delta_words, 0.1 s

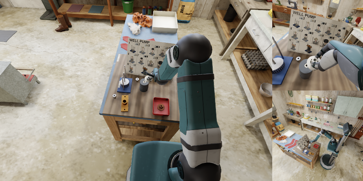R 95 746 617, -42 88 21, 45 0 89, 6, tips 16 31 124, 16 59 125, 7 45 62. Base. Head 6 56. Camera 925, 0 83 56, 100 0 0

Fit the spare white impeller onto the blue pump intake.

R left 53 up 18 away 14 ccw 4 close 6t501512496i501489496m500500500 B500500500 E500500
